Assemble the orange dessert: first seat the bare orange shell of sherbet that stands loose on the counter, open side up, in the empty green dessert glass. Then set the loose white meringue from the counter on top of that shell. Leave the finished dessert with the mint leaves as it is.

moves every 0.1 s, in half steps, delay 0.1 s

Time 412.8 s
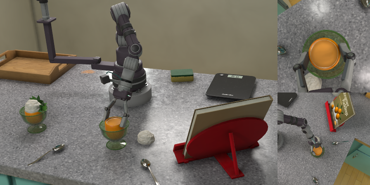C526 R472670543467583456420500560059e481597594

hold
hold
hold
hold
R500484500
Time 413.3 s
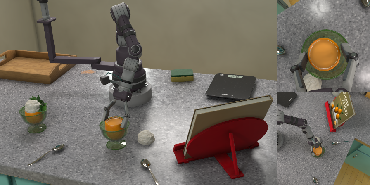C526 R472671543467583456420500560066e481597594

R504466501500498500516
R517444509499490501500
R538438516497480503500
R563464528496474501500
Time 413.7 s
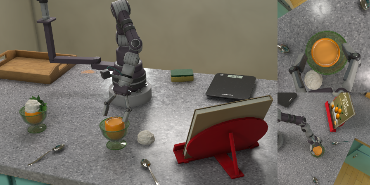C526 R474665544468583454418500558073e481594596

R581500535496472501500
R590538541497474503500
R588556540497476503500
R579562535497480503500
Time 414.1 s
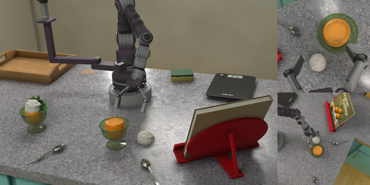C526 R487665550474581448410500544082e485591601

R565558529497484500500
R548550521497488500500
R534538515499492499500
R520524509500494500500
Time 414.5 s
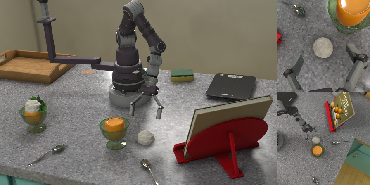C526 R497674555478580444407500536082e492596596

hold
hold
hold
R497516494
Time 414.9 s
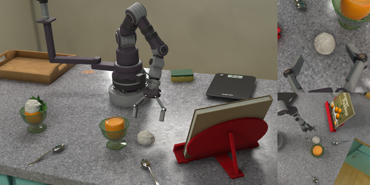C526 R499677555479580444406500534082e494598594

R495532486
R492546480
R492548477
R492544480
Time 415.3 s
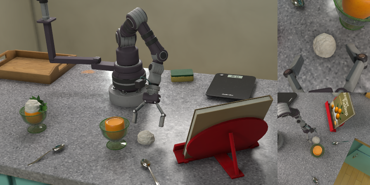C526 R498682553479580444406500534082e494602592

R493538482500500500463
R495526489
R497516491
hold
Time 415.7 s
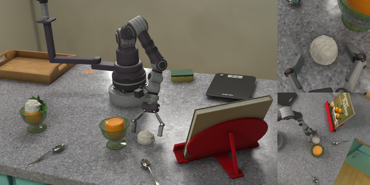C526 R497688550479580444406500534077e494608588

hold
hold
hold
hold
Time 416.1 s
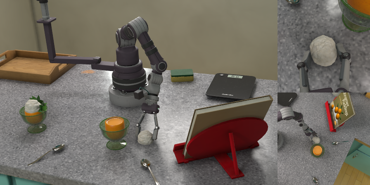C526 R497688550479580444406500534045e494609588

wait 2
R500490500
R500478500
R499456501
R497440500499502499500
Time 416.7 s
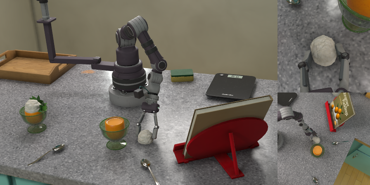C526 R497687550479580444406500534045e494607588

R497434500
R496442499500504500500
R496462499e486476517
hold
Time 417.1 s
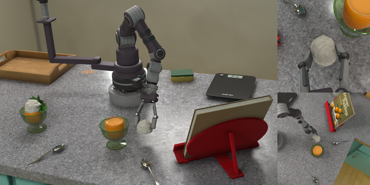C526 R497677550479580444406501535045e492599593

hold
hold
hold
R494478500
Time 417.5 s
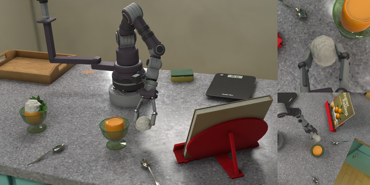C526 R496675550478580444407500536045e491598594

R486454500500502500500
R467428498500506500500
R451420495500510500500
R435436493500512500500
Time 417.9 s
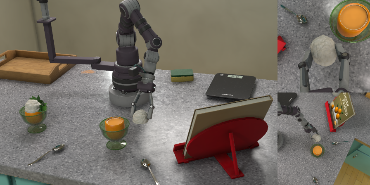C526 R493667550478580445407500538045e489594597

R429460493500512500500
R435484493500510500500
R448496495500508500500
R469502497
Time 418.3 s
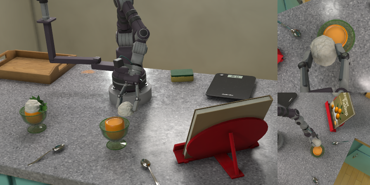C526 R482660548474580446410500543045e483589604

hold
hold
hold
R489502494
R476504487
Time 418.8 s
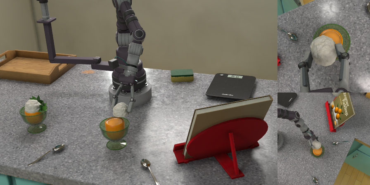C526 R479660548474580447411500545045e482589604

R466512483499500501500
R466520483
R476526487
R486526494
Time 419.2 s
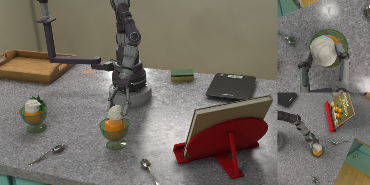C526 R475662545473580446411500545045e480590602

R496520499
R500514500500500500527
hold
hold
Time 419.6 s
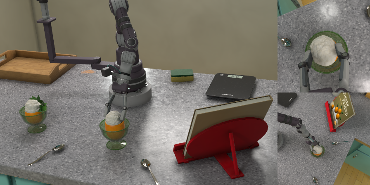C526 R473666545473580446411500545045e480592599

hold
hold
hold
hold
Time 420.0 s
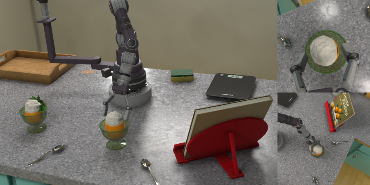C526 R473666545473580446411500545071e480592599

hold
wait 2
R500484503
R503466506500500500520
R507444516
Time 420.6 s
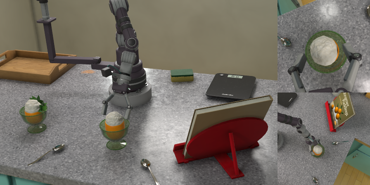C526 R473665545473580446411500545072e480592599

R512428524
R518420533
R521422539
R519434537
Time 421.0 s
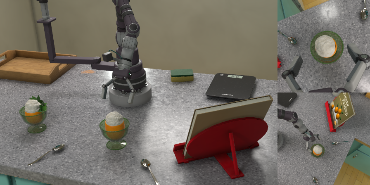C526 R475653549473580446411500545089e481586608

R516450531
R510470519
hold
hold
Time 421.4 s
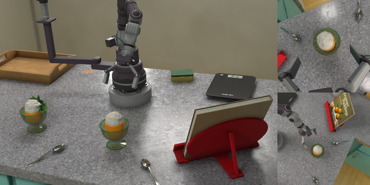C526 R478645554473580446411500545092e483583618

hold
hold
hold
hold
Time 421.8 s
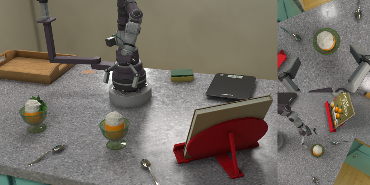C526 R478645554473580446411500545092e483583619

hold
hold
hold
hold
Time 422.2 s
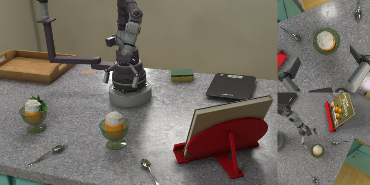C526 R478645554473580446411500545092e483583619

done
